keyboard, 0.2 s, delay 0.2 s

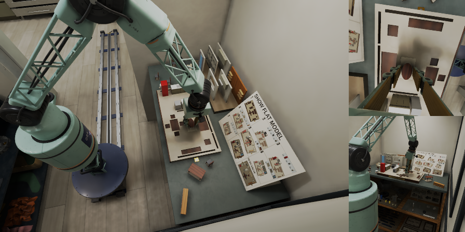R 92 888 519, -3 99 14, -98 0 -20, 45. Base. Camera 949, -1 84 54, 100 1 0

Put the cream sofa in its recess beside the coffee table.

> d1 r33 w20 z40
